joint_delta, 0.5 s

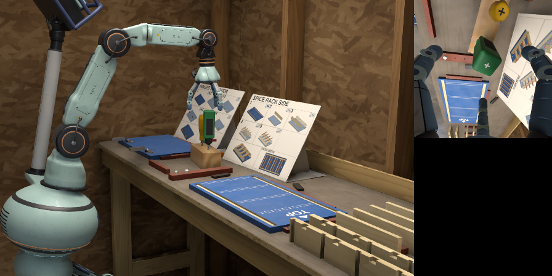R joints 7 9 74 0 84 15, 480 -64 247, 3 -3 -100, 93 -37 4, 128, tips 0 -74 148, 62 36 148, -62 36 148. Torso joints 162. Base. Camera -548 -1992 548, 46 87 -19, 88 -47 0

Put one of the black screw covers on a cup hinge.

R590527462522516433464t500516499i482490498m518490498
